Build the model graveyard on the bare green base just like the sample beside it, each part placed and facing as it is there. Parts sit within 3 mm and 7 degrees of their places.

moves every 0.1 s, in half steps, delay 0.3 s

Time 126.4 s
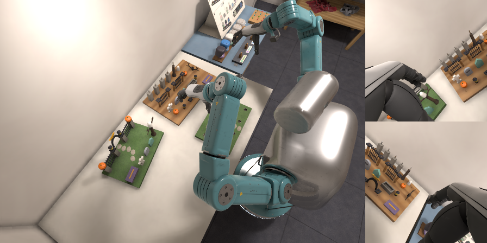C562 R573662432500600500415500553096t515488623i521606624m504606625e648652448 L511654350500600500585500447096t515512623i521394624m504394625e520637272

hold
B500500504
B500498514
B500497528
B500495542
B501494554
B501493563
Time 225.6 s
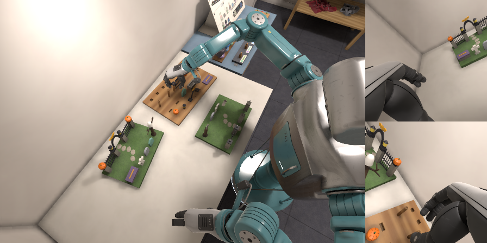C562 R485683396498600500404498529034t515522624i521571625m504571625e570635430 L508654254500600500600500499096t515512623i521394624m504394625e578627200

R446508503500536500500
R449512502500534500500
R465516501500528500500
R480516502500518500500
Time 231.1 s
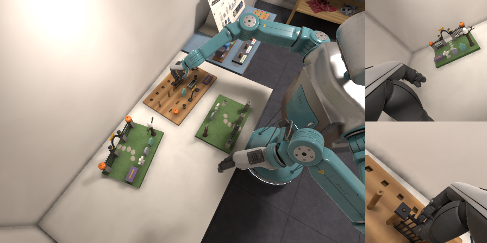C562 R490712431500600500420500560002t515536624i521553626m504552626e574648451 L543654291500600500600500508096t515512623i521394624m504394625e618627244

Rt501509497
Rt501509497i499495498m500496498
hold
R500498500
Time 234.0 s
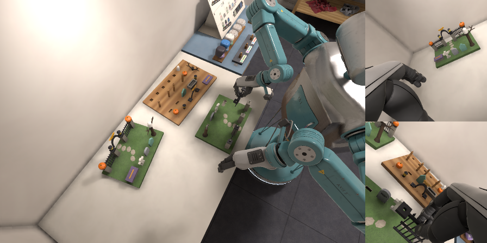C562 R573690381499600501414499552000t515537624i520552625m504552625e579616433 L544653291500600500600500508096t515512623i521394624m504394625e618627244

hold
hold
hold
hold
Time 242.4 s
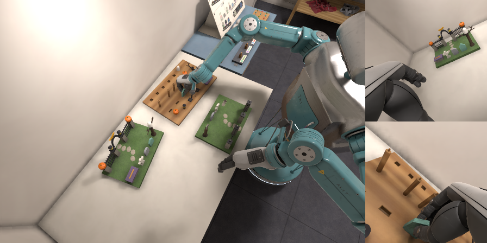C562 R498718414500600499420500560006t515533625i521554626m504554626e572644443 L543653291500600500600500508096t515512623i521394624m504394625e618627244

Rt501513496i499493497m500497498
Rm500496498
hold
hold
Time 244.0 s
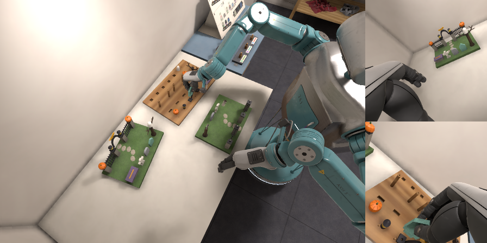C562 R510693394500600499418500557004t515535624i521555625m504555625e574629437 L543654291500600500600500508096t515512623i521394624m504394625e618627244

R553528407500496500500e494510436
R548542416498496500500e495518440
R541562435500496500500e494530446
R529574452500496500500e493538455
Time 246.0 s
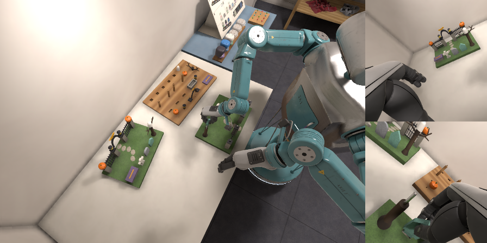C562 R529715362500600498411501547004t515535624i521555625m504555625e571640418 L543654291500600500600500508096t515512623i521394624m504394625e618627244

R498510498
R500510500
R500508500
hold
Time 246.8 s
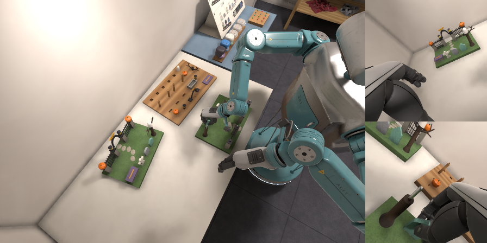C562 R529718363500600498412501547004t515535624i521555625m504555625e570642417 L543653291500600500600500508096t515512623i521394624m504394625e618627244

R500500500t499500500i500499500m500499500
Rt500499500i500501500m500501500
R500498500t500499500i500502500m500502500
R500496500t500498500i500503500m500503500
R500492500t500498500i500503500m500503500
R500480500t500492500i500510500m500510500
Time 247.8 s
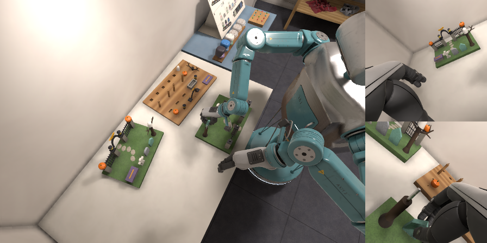C562 R529715363500600498412501547020t515528624i521563626m504563625e571640418 L543654291500600500600500508096t515512623i521394624m504394625e618627244

R478468583502504500500e508474566
R473482598502506500500e511482579
R472490604502506500500e514490581
R472496604500506500500e515498579
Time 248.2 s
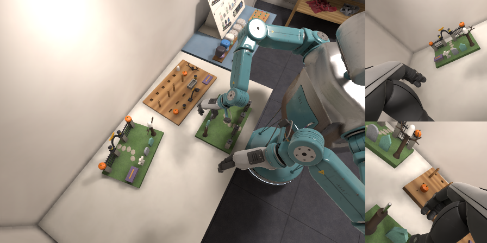C562 R527705372500600498412501548042t515518624i521575626m504575625e572634429 L543653291500600500600500508096t515512623i521394624m504394625e618627244

R472498602500506500500e519498574
R472500604502506500500e520502568
R474502604502506500500e522508566
R472504602502508500500e523508560
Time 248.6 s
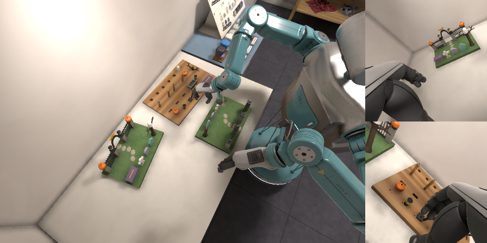C562 R521703393500600498414501552042t515518624i521575626m504575625e575632445 L543654291500600500600500508096t515512623i521394624m504394625e618627244

R474512602502508500500e522508552
R475524596
R476532585502504500500
R485544558500504500500
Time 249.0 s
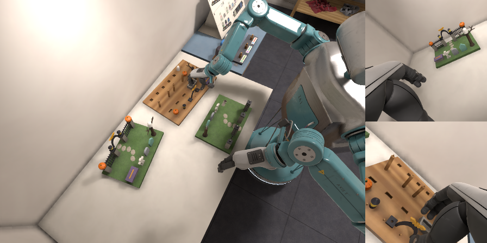C562 R514704418500600499418501557042t515518624i521575626m504575625e580634458 L544653291500600500600500508096t515512623i521394624m504394625e618627244

R493558529
R497556510
R498544504
R500522500e495504493
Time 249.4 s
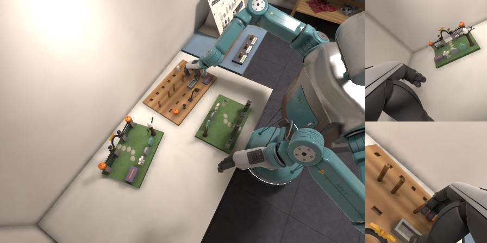C562 R511713431501600499419501558042t515518624i521575626m504575625e582640464 L544653291500600500600500508096t515512623i521394624m504394625e618627244

hold
hold
hold
R502516500502502500500
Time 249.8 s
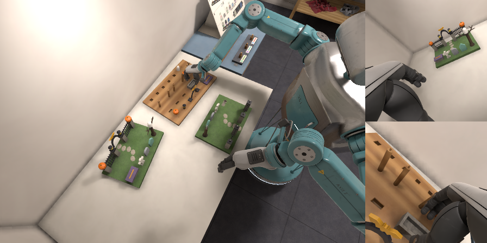C562 R511719431501600499419501558042t515518624i521575626m504575625e581642463 L543653291500600500600500508096t515512623i521394624m504394625e618626244

R502530498e494526497
R502532498e496530500
R500524502e498522502
R500512502500500502500e500512502
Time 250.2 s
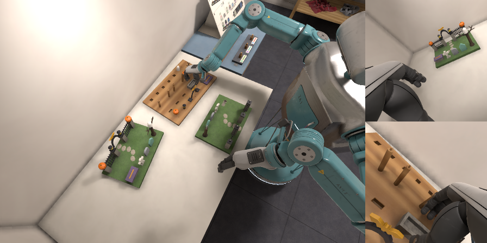C562 R511721431501600500419500559042t515518624i521575626m504575625e580644462 L543654291500600500600500508096t515512623i521394624m504394625e618627244

hold
hold
hold
Rt500504500i500497500m501497500
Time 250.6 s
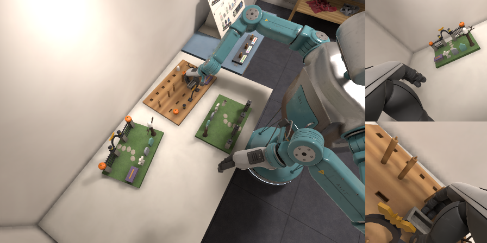C562 R511725431500600501419500559042t515518624i521575626m504575625e580647463 L543653291500600500600500508096t515512623i521394624m504394625e618627244

Rt500506500i500494500m501495500
Rt500506500i500494500m500495500
Rt500505500i500494500m500495500
Rt500504500i500494500m500495500
Rt500504500i500494500m500495500
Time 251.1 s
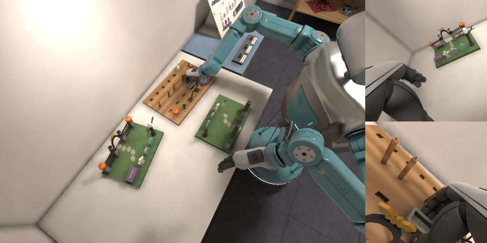C562 R511725431500600500419500559032t515523624i521570626m504571625e580647463 L543654291500600500600500508096t515512623i521394624m504394625e618627244

Rt500499500i500499500m500495500
Rt501508498i500495498m500498499
Rt502516496i500490497m500497498
Rt502522494i500487496m500495498
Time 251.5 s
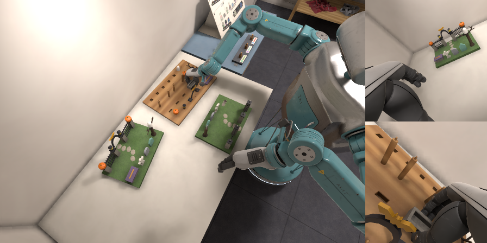C562 R511725431500600500419500559027t515524625i521566626m504566626e580647463 L543654291500600500600500508096t515512623i521394624m504394625e618627244

Rm500495498
Ri499486496m500494498
hold
hold
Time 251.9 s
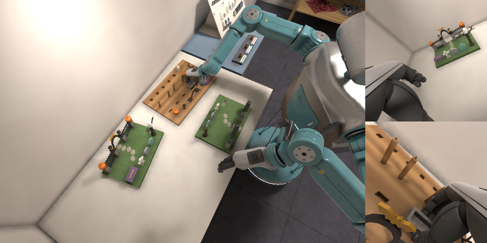C562 R511725431500600500419500559025t515526624i522566625m504567625e580647463 L543654291500600500600500508096t515512623i521394624m504394625e618627244

R500482500
R500462500
R500434498
R502416500
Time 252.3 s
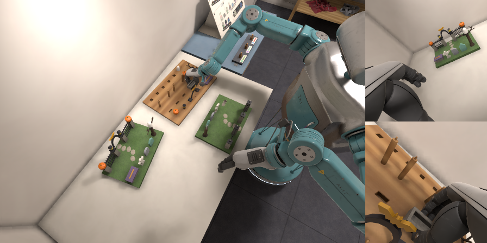C562 R511725431500600501419500559025t515526624i521565626m504566625e580647463 L543654291500600500600500508096t515512623i521394624m504394625e618627244

R505414495e513458509
R517428488500498500500e513460507
R542450467e511470505
R569472450500496498500e508476503
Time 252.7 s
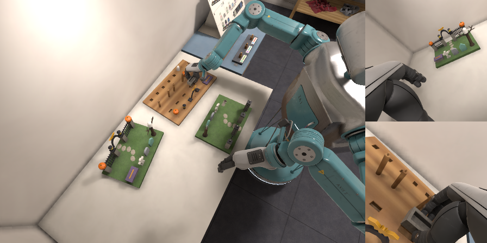C562 R511711431500600500419499559025t515526624i521565626m504566625e583640465 L543653291500600500600500508096t515512623i521394624m504394625e618627244

R583490438
R591502433500496498500
R592510431500494500500
R592516431500494500500
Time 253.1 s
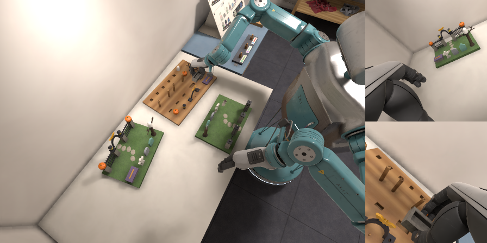C562 R524701421500600500418500557025t515526624i521565626m504566625e584635466 L544654291500600500600500508096t515512623i521394624m504394625e618627244

R589528433500496498500e477496460
R583538436500496498500
R570552447500496498500
R554562459500496498500
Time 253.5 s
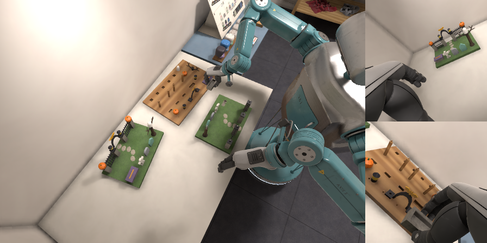C562 R543705407499600500416499554025t515526624i521565626m504566625e581634461 L543653291500600500600500508096t515512623i521394624m504394625e618627244

R531560476500496498500
R515546490
R506526497
hold
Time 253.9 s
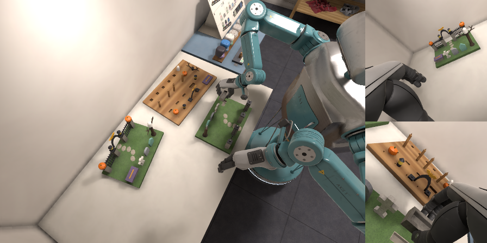C562 R555716398500600501414500552025t515526624i521565626m504566625e576640452 L543654291500600500600500508096t515512623i521394624m504394625e618627244

hold
hold
R500500500
R500502502500500502500
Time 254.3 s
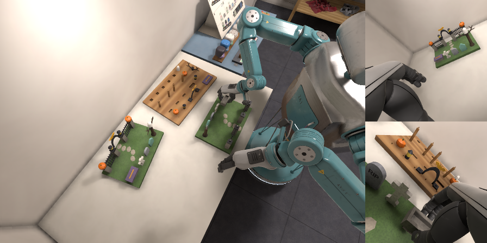C562 R555720398500600500414500551025t515526624i521565626m504566625e575642451 L543653291500600500600500508096t515512623i521394624m504394625e618627244

R500506502
R500510502e498500498
R500510500e497500494
R500510500
R500510500498502500500
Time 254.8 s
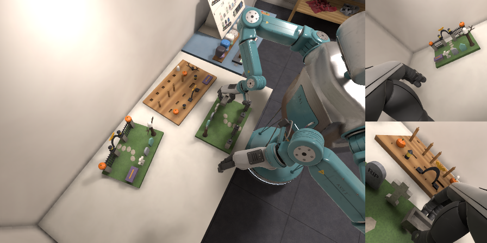C562 R555721398499600500414499551025t515526624i521565626m504566625e575642451 L543654291500600500600500508096t515512623i521394624m504394625e618627244

R500510500
R500510500
R500510500
R500508500
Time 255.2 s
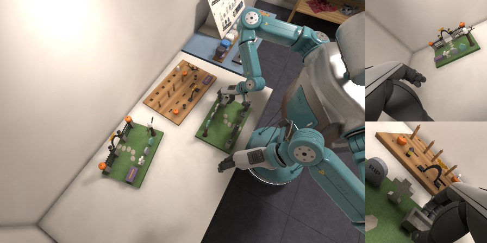C562 R555723398500600500415500552025t515526624i521565626m504566625e574644451 L543653291500600500600500508096t515512623i521394624m504394625e618627244

hold
hold
hold
Rt501511498i500493498m500497499
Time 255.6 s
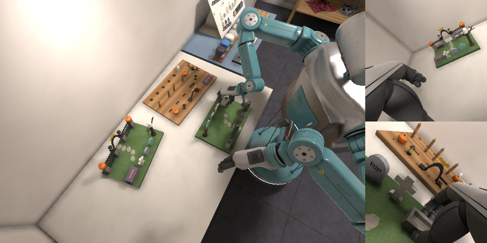C562 R555725398499600500415500552025t515526624i521565626m504566625e574645450 L543654291500600500600500508096t515512623i521394624m504394625e618627244

R500498500t500499500i500499500m500499500
Ri500501500m500501500
R500496500t500499500i500502500m500502500
R500496500t500499500i500502500m500503500
R500492500t500498500i500503500m500503500
R498480502t500493500i500509500m500508500
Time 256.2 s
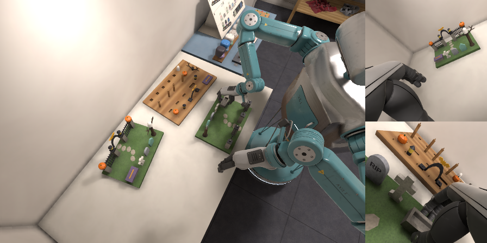C562 R555724398499600500415500552029t515524625i521568626m504568625e574645450 L543654291500600500600500508096t515512623i521394624m504394625e618627244

R495468511t500488500i500513500m500512500
R482466534500502500500t501488500i500513500m500513500
R469472562500504500500m500508500e533474560
R458482586500504500500
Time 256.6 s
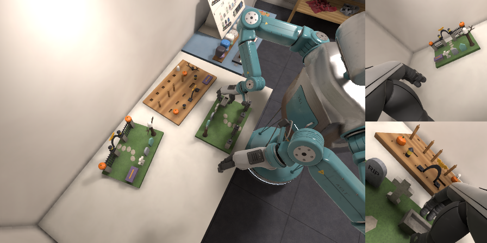C562 R555719400499600500415500552049t515515625i521579626m504579626e575642452 L543654291500600500600500508096t515512623i521394624m504394625e618627244

R453490594500504500500
R451498598502506500500
R449500599502506500500
R453504594500506500500e547524559
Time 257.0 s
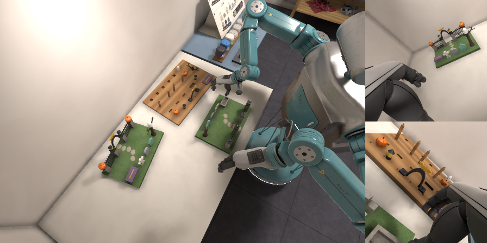C562 R547716415500600500416500554060t515509625i521584626m504584626e584639467 L544653291500600500600500508096t515512623i521394624m504394625e618627244

R458510588500506500500
R469518564
R480520539
R492514515
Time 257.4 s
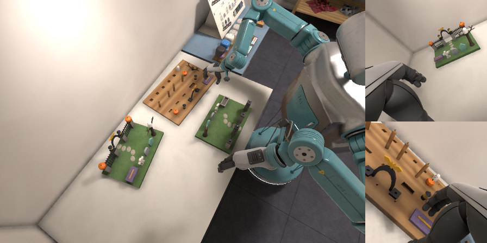C562 R537717435500600500419500558060t515509625i521584626m504584626e593643479 L543654291500600500600500508096t515512623i521394624m504394625e618627244

R498506504
hold
R500500500
R500502500500502500500t500502500i500498500m500497500
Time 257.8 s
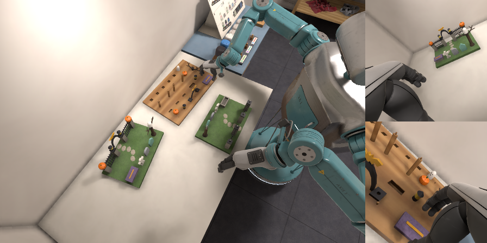C562 R535720440500600500419500558060t515509625i521584626m504584626e595645481 L543653291500600500600500508096t515512623i521394624m504394625e618627244

R500516498t500505500i500496500m500495500
R500530498m500495500
R500532500t500504500i500496500m500495500
R500526502t500504500i500495500m500495500
R500514500t500504500i500494500m500494500
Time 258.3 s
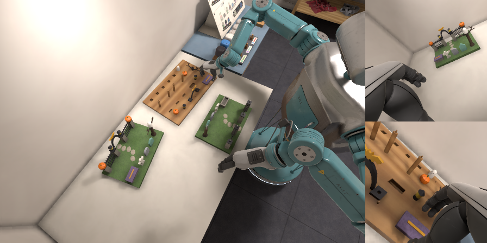C562 R535724440500600500419500559051t516513625i521580626m504579626e594647480 L543654291500600500600500508096t515512623i521394624m504394625e618627244

Rt499504500i500494500m500494500
Rt499505500i500493500m500494500
Rt500505500i500493500m500494500
Rt500505500i500493500m500494500
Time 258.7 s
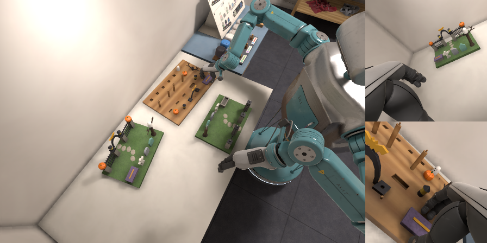C562 R534726440500600500419500559041t515517625i521575626m504572626e593648480 L543653291500600500600500508096t515512623i521394624m504394625e618627244

Rt500506499i500497499m500497499
Rt500507499i500493499
Rt500508498i500494498m500497498
R502502500500502500500t501509498i500494498m500495498
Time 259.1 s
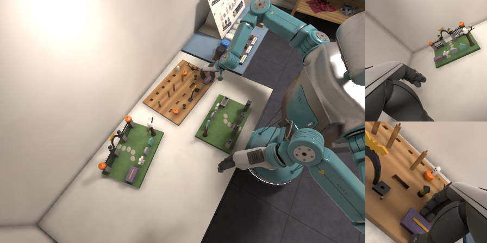C562 R534726440500600500419500559033t515521625i521570626m504568626e593648480 L543654291500600500600500508096t515512623i521394624m504394625e618627244

Rt501510498i499494499m500494499
R500502500500500500500t501511498i499494499
Rt501512498i499493499
Rt501513497i500492498m501494498
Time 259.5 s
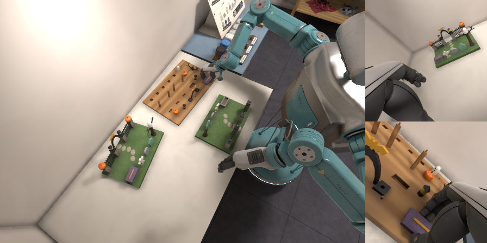C562 R535726440500600500420500560032t515522624i521568625m504568625e593648480 L543654291500600500600500508096t515512623i521394624m504394625e618627244

Rt501515497
R502498500
R502482498t501517497i499491498m500493498
R503464494
R515450470500498500500t502518496i499489497m500492497
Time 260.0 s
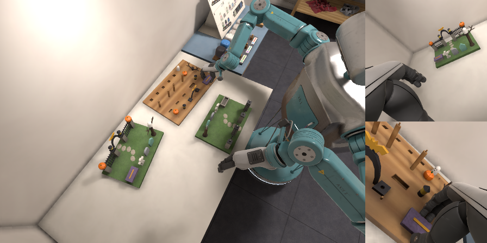C562 R535726440500600500420500560031t515522624i521568625m504568626e594648480 L543653291500600500600500508096t515512623i521394624m504394625e618627244

R528448444500496500500
R539458419500494500500
R545472406500494500500e461480456
R548484400500494500500e450482439
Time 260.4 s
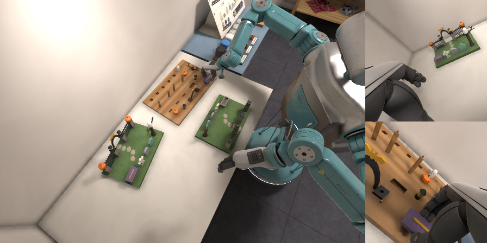C562 R538717434500600500419500558031t515522625i521568625m504568625e593645479 L543653291500600500600500508096t515512623i521394624m504394625e618627244

R550492397500492498500e447488426
R548500400500492498500e448496422
R545506408e452502419
R534516431500496500500e464510436
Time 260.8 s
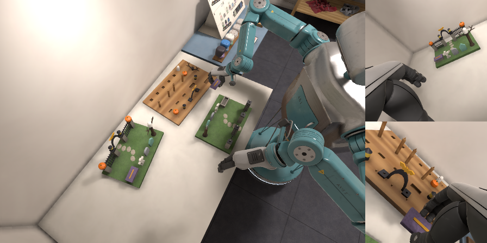C562 R546713416499600500416499555031t515522625i521568625m504568625e584642467 L543653291500600500600500508096t515512623i521394624m504394625e618627244

R519522457e477514460
R508516483e490510483
Re498502496
R500500500
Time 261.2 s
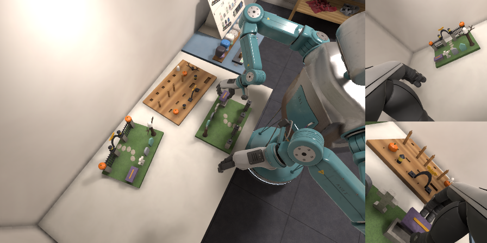C562 R555716398499600500414499552031t515522625i521568625m504568625e576643454 L543654291500600500600500508096t515512623i521394624m504394625e618627244

hold
R500502500498498498500
R498504502496492498500
R500504502494488501500
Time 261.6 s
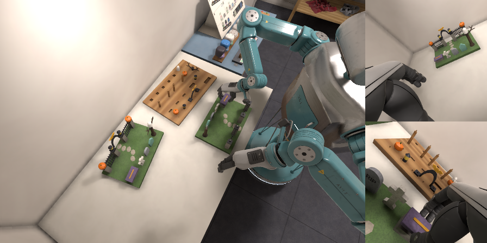C562 R555717398499600500414499552031t515522625i521568625m504568625e575643453 L543653291500600500600500508096t515512623i521394624m504394625e618627244

R500506502494492501500
R500510502t500518496i500490498
R500512500
R500510500
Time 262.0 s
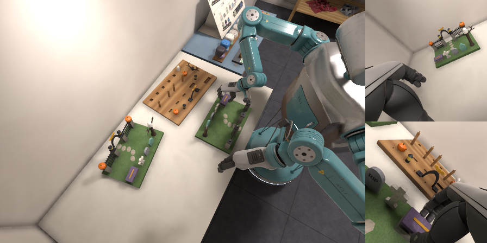C562 R555718398500600497412501547031t515522625i521568625m504568625e577644456 L543653291500600500600500508096t515512623i521394624m504394625e618627244

R500510500
R500510500
hold
hold
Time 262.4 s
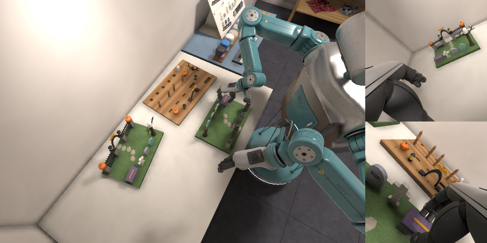C562 R555719398500600496412502547031t515522625i521568626m504568625e577646456 L543653291500600500600500508096t515512623i521394624m504394625e618627244

Rt500514497i500492498m500494498
R500500500t500505499i500497499m500498499
Rt500499500i500501500m500501500
R500498500t500499500i500501500m500501500
R500496500t500499500i500502500m500502500
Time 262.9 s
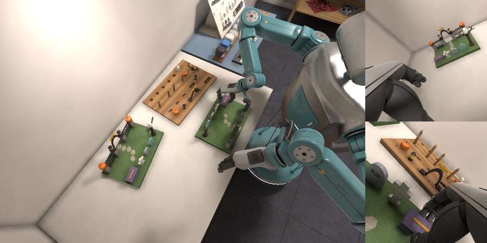C562 R555720398500600496412502547032t515521625i521568626m504568625e577646456 L543654291500600500600500508096t515512623i521394624m504394625e618627244

R500492500500498500500t500498500i500502500m500502500
R498480500t500495500i500507500m500506500
R494466499500498500500t500491500i500511500m500511500
R471456493500494500500i500511500m500511500e506468503
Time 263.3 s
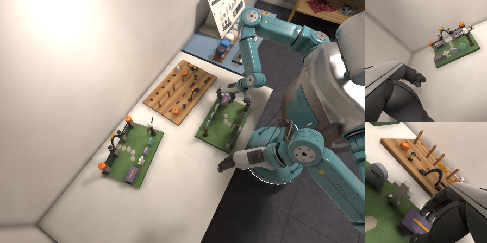C562 R555720398500600496411502546035t515520625i521570626m504570625e577646457 L543654291500600500600500508096t515512623i521394624m504394625e618627244

R446454488502488500500
R421462483502484500500
R407472479502482500500
R397482478502482502500e491494479
